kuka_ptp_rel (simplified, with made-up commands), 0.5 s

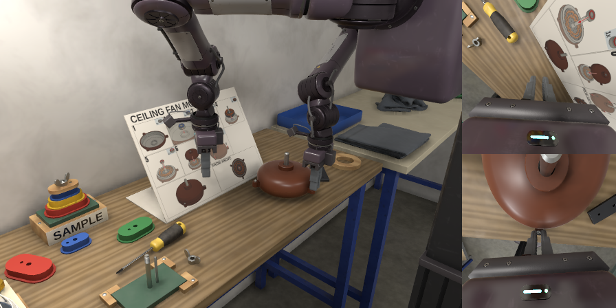R joints 72 20 -122 107 -57 -27 -19, 287 -63 50, 0 1 -100, 20 -98 -1, 8. L joints 91 41 -123 99 -58 -4 20, 453 208 132, 0 -1 -100, 81 -59 1, 13. Torso joints 923. Base. Camera -215 796 577, 64 -65 -41, -71 -70 1

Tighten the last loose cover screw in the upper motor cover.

R: PTP_REL {A1 -5.38, A2 2.08, A3 6.65, A4 -1.22, A5 -4.76, A6 -2.98, A7 28.98}
R: GRIP(0.0)
L: PTP_REL {A1 -0.02, A2 -0.08, A3 0.01, A4 -0.13, A5 -0.01, A6 0.07, A7 -0.03}
